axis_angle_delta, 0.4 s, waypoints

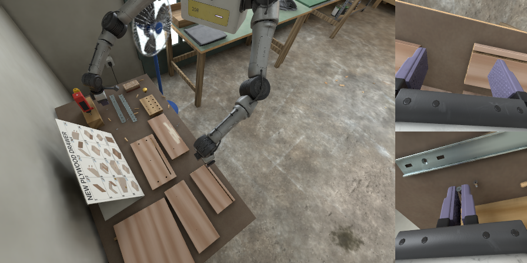R 519 -457 820, -1 1 -100, 58 81 0, 6. L 589 244 871, -20 -3 -98, 48 87 -13, 94. Base. Camera 961 343 1700, -50 -19 -85, -43 90 5

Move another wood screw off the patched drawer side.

right position: 0.1 -2.6 -2.4; rotation: -0.37 -0.27 -0.89 0.6; gripper: 0.0
left position: 0.0 0.0 0.0
base: 0.0 0.0 0.0
